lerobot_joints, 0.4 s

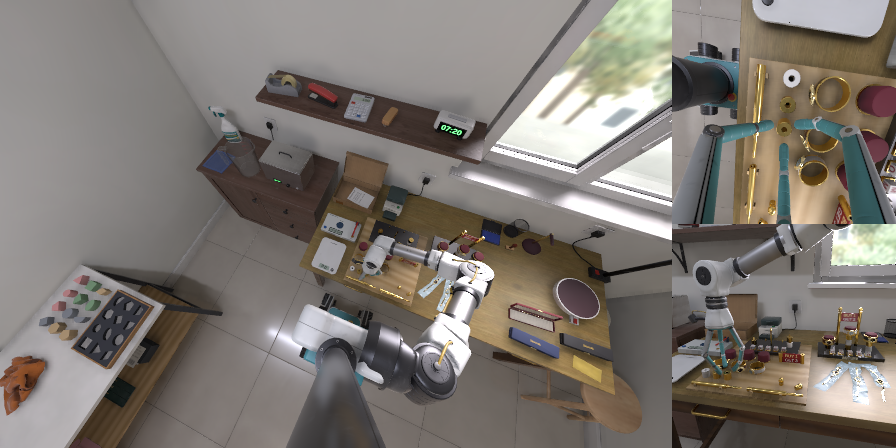R joints 68 27 -110 101 -118 67 -74, 347 -27 50, 0 0 -100, 93 -37 0, 37, tips 0 -25 199, 22 12 199, -22 12 199. Torso joints 504. Base. Camera 33 17 1257, 39 17 -91, 38 -92 0
{"j1.pos": 67.7, "j2.pos": 26.5, "j3.pos": -109.8, "j4.pos": 101.0, "j5.pos": -117.8, "j6.pos": 66.5, "j7.pos": -74.3, "grip.pos": 21, "thumb_x.pos": 0.0, "thumb_y.pos": -24.5, "thumb_z.pos": 199.3, "index_x.pos": 21.8, "index_y.pos": 12.3, "index_z.pos": 199.4, "middle_x.pos": -21.6, "middle_y.pos": 12.3, "middle_z.pos": 199.4, "t1.pos": 503.9, "forward.pos": 0.0, "left.pos": 0.0, "turn_left.pos": 0.0}

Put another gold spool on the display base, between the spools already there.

{"j1.pos": 66.0, "j2.pos": 25.8, "j3.pos": -110.4, "j4.pos": 98.4, "j5.pos": -119.0, "j6.pos": 64.9, "j7.pos": -75.0, "grip.pos": 21, "thumb_x.pos": 0.0, "thumb_y.pos": -24.2, "thumb_z.pos": 199.2, "index_x.pos": 21.7, "index_y.pos": 11.8, "index_z.pos": 199.3, "middle_x.pos": -20.9, "middle_y.pos": 12.1, "middle_z.pos": 199.3, "t1.pos": 503.8, "forward.pos": 0.0, "left.pos": 0.0, "turn_left.pos": 0.0}
